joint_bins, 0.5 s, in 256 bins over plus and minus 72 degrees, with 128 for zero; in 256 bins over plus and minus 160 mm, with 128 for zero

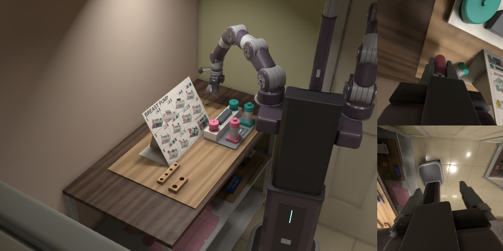R joints 3 12 4 146 0 18 -3, 289 -198 1140, 0 0 -100, 0 -100 0, 94. L joints 44 60 15 70 0 34 -137, 415 525 975, 1 1 -100, -100 5 -1, 30. Torso joints 888. Base. Camera -1636 38 2250, 78 24 -58, 30 -95 0

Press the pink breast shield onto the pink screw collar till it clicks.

128 128 128 128 128 128 128 255 130 111 136 147 128 118 162 0 128 128 128 128
